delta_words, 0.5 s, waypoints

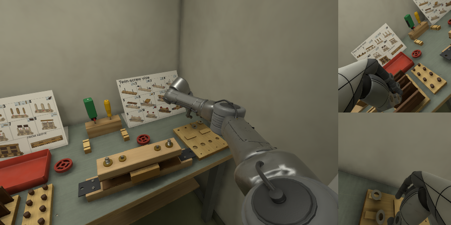R 158 525 797, 0 100 0, 100 0 9, 27, tips 15 20 122, 17 80 123, 7 47 80, -11 43 71. L -517 364 151, 0 100 0, 34 0 -94, 0, tips 18 -45 134, 26 -55 135, 6 -53 135, -11 -45 65. Base. Head -40 31. Camera 1417, 0 52 85, 100 0 0

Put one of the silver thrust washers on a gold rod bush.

R left 5 down 68 near 1 ccw 4 close 1t500500500i500500500m500499500r499500500 L right 0 tipaway 0t500497499i499502499m500500500r500500500 B500500500 E500500
